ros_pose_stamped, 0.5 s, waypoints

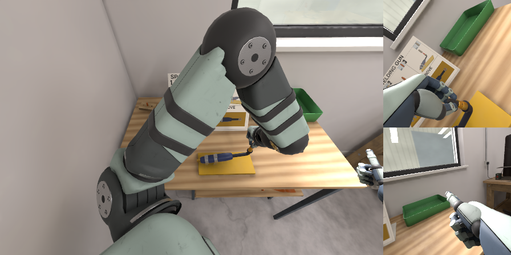R 596 -64 1071, 9 86 -51, 100 -6 7, 0, tips 55 80 67, 19 34 50, 5 31 48, -10 29 45. L 497 174 1008, 1 0 -100, -69 -72 -1, 0, tips 11 -32 104, 21 -46 105, 4 -43 104, -8 -36 46. Base. Head 52 49. Camera 102 60 1488, 41 52 -75, 78 -62 0
right_pose: {position: {x: 0.5957, y: -0.0638, z: 1.0705}, orientation: {x: -0.622, y: -0.607, z: -0.382, w: 0.315}}
right_gripper: {position: 0.0000}
right_thumb: {thumb_x: 0.0547, thumb_y: 0.0800, thumb_z: 0.0674}
right_index: {index_x: 0.0192, index_y: 0.0338, index_z: 0.0497}
right_middle: {middle_x: 0.0045, middle_y: 0.0307, middle_z: 0.0481}
right_ring: {ring_x: -0.0097, ring_y: 0.0286, ring_z: 0.0449}
left_pose: {position: {x: 0.4967, y: 0.1745, z: 1.0079}, orientation: {x: -0.928, y: 0.373, z: -0.005, w: 0.003}}
left_gripper: {position: 0.0000}
left_thumb: {thumb_x: 0.0108, thumb_y: -0.0320, thumb_z: 0.1043}
left_index: {index_x: 0.0206, index_y: -0.0458, index_z: 0.1051}
left_middle: {middle_x: 0.0044, middle_y: -0.0434, middle_z: 0.1043}
left_ring: {ring_x: -0.0084, ring_y: -0.0359, ring_z: 0.0463}
base: {forward: 0.0000, left: 0.0000, turn_left: 0.000}
head: {pan: 0.900, tilt: 0.849}

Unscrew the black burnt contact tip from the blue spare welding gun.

right_pose: {position: {x: 0.5965, y: -0.0631, z: 1.0703}, orientation: {x: -0.622, y: -0.607, z: -0.381, w: 0.315}}
right_thumb: {thumb_x: 0.0541, thumb_y: 0.0803, thumb_z: 0.0675}
right_index: {index_x: 0.0196, index_y: 0.0374, index_z: 0.0472}
right_middle: {middle_x: 0.0044, middle_y: 0.0355, middle_z: 0.0450}
right_ring: {ring_x: -0.0099, ring_y: 0.0310, ring_z: 0.0415}
left_pose: {position: {x: 0.4985, y: 0.1715, z: 1.0084}, orientation: {x: -0.992, y: 0.130, z: -0.004, w: -0.003}}
left_thumb: {thumb_x: 0.0158, thumb_y: -0.0441, thumb_z: 0.1003}
left_index: {index_x: 0.0183, index_y: -0.0406, index_z: 0.1033}
left_middle: {middle_x: 0.0044, middle_y: -0.0422, middle_z: 0.1037}
left_ring: {ring_x: -0.0083, ring_y: -0.0350, ring_z: 0.0471}
base: {forward: 0.0000, left: 0.0008, turn_left: -0.001}
head: {pan: 0.889, tilt: 0.847}
